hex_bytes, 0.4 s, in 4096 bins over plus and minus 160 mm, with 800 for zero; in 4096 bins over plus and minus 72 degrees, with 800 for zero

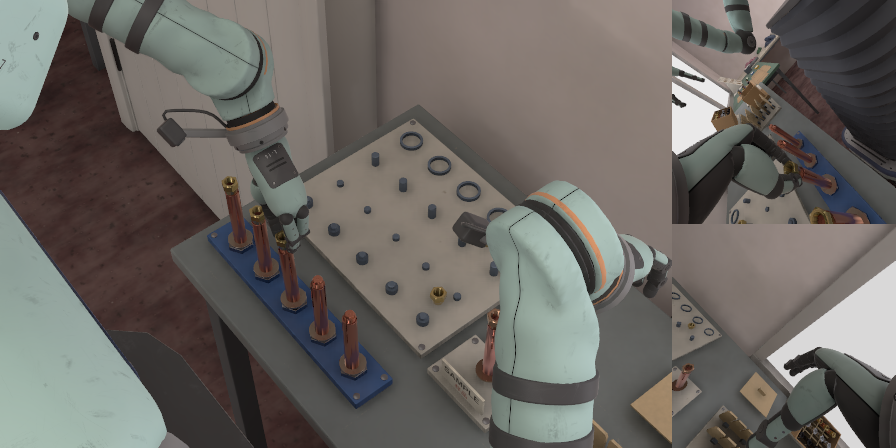R 190 730 488, 0 100 0, 80 0 60, 81, tips 13 -10 103, 18 89 104, 3 90 105. L -93 878 692, 0 100 1, -58 -1 82, 5, tips 13 -27 105, 13 -51 106, 6 -37 54. Base. Camera 998, -3 78 63, 100 4 0

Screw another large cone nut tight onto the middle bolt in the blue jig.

80080080080080080000080080080080080080080080080080B7F87F680A7FAD3AFFF8008008008008008008017F37F9800800800
